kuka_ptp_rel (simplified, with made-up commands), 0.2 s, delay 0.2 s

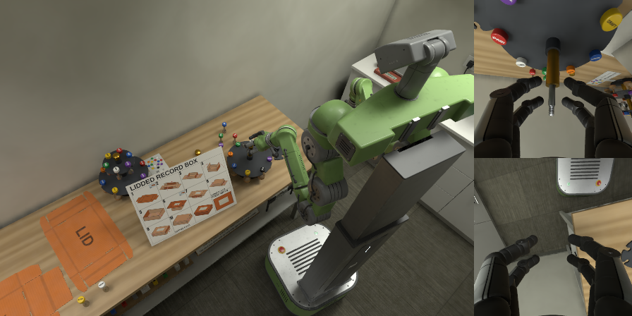R joints 13 -36 64 90 105 164 2, 373 -265 148, 0 0 -100, 0 100 0, 46, tips 18 -31 146, 18 31 147, -18 31 147, -18 -31 147. L joints -4 -32 23 131 131 100 82, 435 250 189, 63 26 -73, -39 92 0, 33, tips 18 24 146, 18 -25 146, -18 -23 146, -18 23 146. Torso joints 768. Base. Camera -383 772 1324, 54 -30 -79, -44 -90 4

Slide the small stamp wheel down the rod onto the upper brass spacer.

R: PTP_REL {A1 0.02, A2 -0.05, A3 0.00, A4 0.06, A5 0.01, A6 -0.01, A7 -0.01}
R: GRIP(46.1)
L: PTP_REL {A1 -1.67, A2 -1.90, A3 0.31, A4 1.95, A5 -1.52, A6 1.05, A7 0.76}
L: GRIP(46.9)
L: SET_thumb({thumb_x 0.0, thumb_y 7.5, thumb_z 0.3})
L: SET_index({index_x 0.0, index_y -7.1, index_z 0.0})
L: SET_middle({middle_x 0.0, middle_y -7.8, middle_z 0.1})
L: SET_ring({ring_x 0.0, ring_y 7.7, ring_z 0.1})
